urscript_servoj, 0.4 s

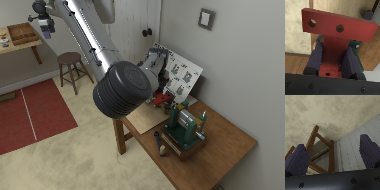R joints 2 30 4 111 32 -112 7, 392 -400 289, 0 0 -100, 0 -100 0, 94. L joints -41 59 -99 126 -50 -78 49, -242 258 262, 0 0 -100, -89 -45 0, 36. Torso joints 597. Base. Camera -116 827 767, -9 -73 -67, -99 11 0
servoj([0.0309, 0.5231, 0.0772, 1.9433, 0.5661, -1.9610, 0.1303]) # right
rq_move(0) # right
servoj([-0.7115, 1.0382, -1.7362, 2.1924, -0.8795, -1.3566, 0.8478]) # left
rq_move(158) # left
set_torso([0.597])
set_base([0.000, 0.000, 0.0000])

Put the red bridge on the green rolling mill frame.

servoj([0.0296, 0.5227, 0.0767, 1.9441, 0.5652, -1.9601, 0.1307]) # right
servoj([-0.8654, 1.0893, -1.7911, 1.9437, -1.1204, -1.3087, 1.1955]) # left
rq_move(255) # left
set_base([0.000, 0.000, -0.0002])
